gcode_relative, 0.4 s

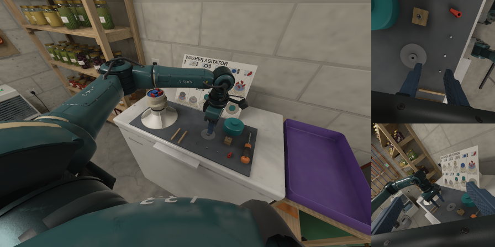R 402 -224 1223, 50 86 -7, 80 -49 -36, 110. L 480 116 971, 1 1 -100, -100 -2 -1, 38. Camera 102 39 1351, 63 34 -70, 47 -88 0

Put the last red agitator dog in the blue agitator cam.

T2 G91 G1 X-14.9 Y-76.3 Z-37.5 A0.3 B0.1 C0.5 S38.5
